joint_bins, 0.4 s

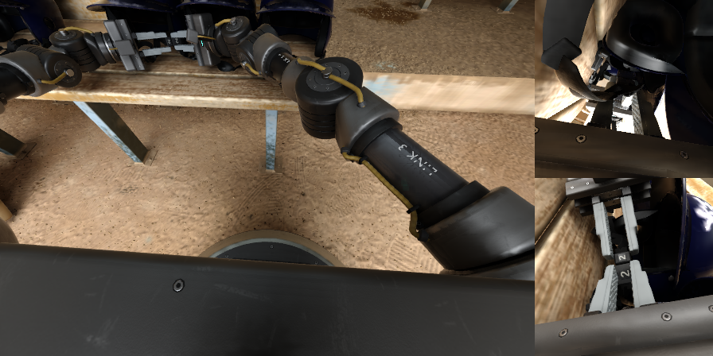R joints 89 -24 -108 19 4 28 -153, 720 301 55, 33 93 -17, 28 8 96, 18. L joints 90 56 -104 69 11 49 -160, 708 338 56, 47 -88 -8, 30 7 95, 22. Torso joints 73. Head 4 59. Camera 118 5 323, 51 3 -86, 7 -100 0

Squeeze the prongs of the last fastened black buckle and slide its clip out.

129 131 128 135 128 124 129 20 128 127 128 128 128 127 128 0 128 128 128
